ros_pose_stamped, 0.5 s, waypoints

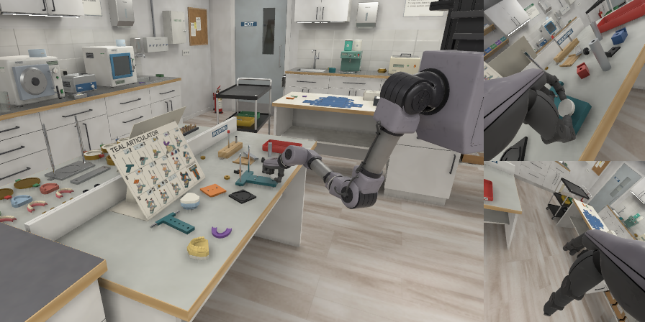R 535 -572 419, 0 0 -100, 100 0 0, 96, tips 15 -12 123, 26 105 124, 5 106 125, -16 106 122, -40 102 103. L 578 347 33, 25 6 -97, -93 -26 -26, 16, tips 16 -24 109, 23 -66 109, 5 -44 66, -12 -42 59, -28 -40 54. Base. Camera -628 944 650, 87 -33 -37, -35 -94 0
right_pose: {position: {x: 0.5350, y: -0.5718, z: 0.4190}, orientation: {x: 0.707, y: 0.707, z: 0.000, w: 0.000}}
right_gripper: {position: 0.0960}
right_thumb: {thumb_x: 0.0150, thumb_y: -0.0120, thumb_z: 0.1231}
right_index: {index_x: 0.0259, index_y: 0.1054, index_z: 0.1244}
right_middle: {middle_x: 0.0050, middle_y: 0.1063, middle_z: 0.1253}
right_ring: {ring_x: -0.0161, ring_y: 0.1062, ring_z: 0.1217}
right_little: {little_x: -0.0397, little_y: 0.1020, little_z: 0.1032}
left_pose: {position: {x: 0.5775, y: 0.3472, z: 0.0327}, orientation: {x: -0.788, y: 0.602, z: -0.081, w: 0.102}}
left_gripper: {position: 0.0164}
left_thumb: {thumb_x: 0.0160, thumb_y: -0.0238, thumb_z: 0.1089}
left_index: {index_x: 0.0227, index_y: -0.0664, index_z: 0.1093}
left_middle: {middle_x: 0.0050, middle_y: -0.0441, middle_z: 0.0663}
left_ring: {ring_x: -0.0116, ring_y: -0.0418, ring_z: 0.0589}
left_little: {little_x: -0.0276, little_y: -0.0395, little_z: 0.0537}
base: {forward: 0.0000, left: 0.0000, turn_left: 0.000}

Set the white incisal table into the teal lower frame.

right_pose: {position: {x: 0.5349, y: -0.5718, z: 0.4190}, orientation: {x: 0.707, y: 0.707, z: 0.000, w: 0.000}}
left_pose: {position: {x: 0.5758, y: 0.3472, z: 0.0283}, orientation: {x: -0.788, y: 0.603, z: -0.072, w: 0.106}}
left_gripper: {position: 0.0014}
left_thumb: {thumb_x: 0.0166, thumb_y: -0.0270, thumb_z: 0.1077}
left_index: {index_x: 0.0227, index_y: -0.0628, index_z: 0.1078}
left_middle: {middle_x: 0.0050, middle_y: -0.0441, middle_z: 0.0660}
left_ring: {ring_x: -0.0117, ring_y: -0.0417, ring_z: 0.0586}
left_little: {little_x: -0.0276, little_y: -0.0395, little_z: 0.0538}
